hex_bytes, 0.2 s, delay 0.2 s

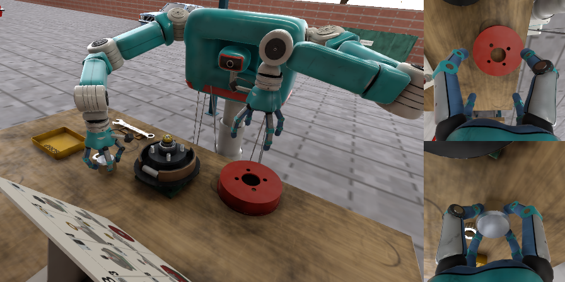R -292 442 535, 0 100 1, -78 1 -62, 48, tips 0 -32 122, 30 0 122, 0 29 122, -31 0 123. L 146 271 497, 1 100 1, -22 -1 97, 112, tips 0 62 123, 62 0 124, 0 -63 123, -62 0 123. Base. Camera 488, 5 53 85, 100 -9 0

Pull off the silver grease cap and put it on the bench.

80380381A8008008009C18006F58669978008B580098A8B56508008C18008008008008008001D3800800800800800800800800800800800800800800800
